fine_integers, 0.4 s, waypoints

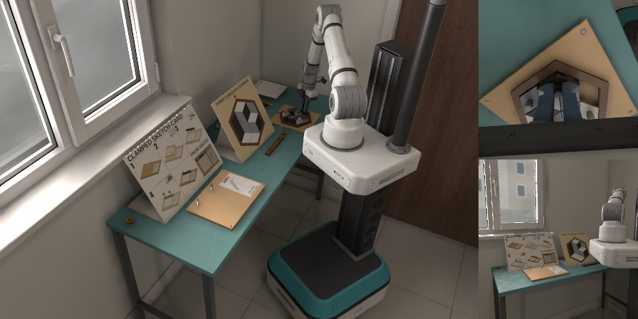R -185 -497 44, 8 0 -100, 5 100 1, 10. Base. Camera 1081 919 1231, -41 -66 -63, -85 53 -1
-18468,-49713,4415,770,30597,62,1038,0,0,0

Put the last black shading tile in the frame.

-18472,-49725,3264,893,30593,47,43,39,-1,0
